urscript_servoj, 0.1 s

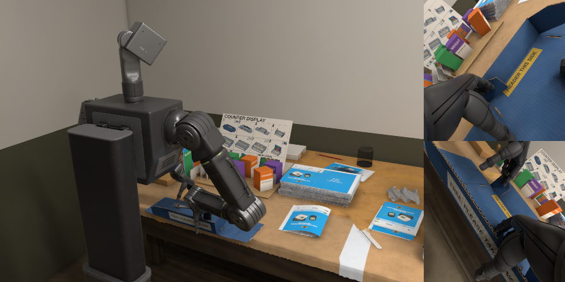R joints 11 32 -71 110 -10 -64 61, 325 -40 815, -2 -1 -100, 95 32 -2, 76, tips 13 -3 105, 18 83 105, 3 87 104, -10 77 102, -23 79 90. L joints 66 36 -112 105 29 -55 81, 429 95 863, -18 5 -98, -95 26 19, 81, tips 12 10 103, 18 -88 104, 3 -90 105, -11 -91 102, -24 -88 86. Torso joints 860. Base. Camera -857 -834 1672, 81 49 -33, 51 -86 -3
servoj([0.2000, 0.5525, -1.2390, 1.9254, -0.1707, -1.1100, 1.0567]) # right
rq_move(16) # right
set_thumb([0.013, -0.003, 0.105]) # right
set_index([0.018, 0.083, 0.105]) # right
set_middle([0.003, 0.087, 0.104]) # right
set_ring([-0.010, 0.077, 0.102]) # right
set_little([-0.023, 0.079, 0.090]) # right
servoj([1.1536, 0.6243, -1.9592, 1.8355, 0.5016, -0.9632, 1.4213]) # left
rq_move(0) # left
set_thumb([0.012, 0.010, 0.103]) # left
set_index([0.018, -0.088, 0.104]) # left
set_middle([0.003, -0.090, 0.105]) # left
set_ring([-0.011, -0.091, 0.102]) # left
set_little([-0.024, -0.088, 0.086]) # left
set_torso([0.860])
set_base([0.000, 0.000, 0.0000])

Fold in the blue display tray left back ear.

servoj([0.2020, 0.5484, -1.2410, 1.9091, -0.1495, -1.1112, 1.0509]) # right
rq_move(57) # right
set_thumb([0.013, -0.004, 0.105]) # right
set_index([0.017, 0.081, 0.106]) # right
set_middle([0.004, 0.080, 0.105]) # right
set_little([-0.023, 0.078, 0.091]) # right
servoj([1.1529, 0.6490, -1.9497, 1.9111, 0.4680, -1.0074, 1.4512]) # left
set_index([0.018, -0.089, 0.105]) # left
set_ring([-0.011, -0.090, 0.103]) # left
set_base([0.000, 0.000, -0.0002])
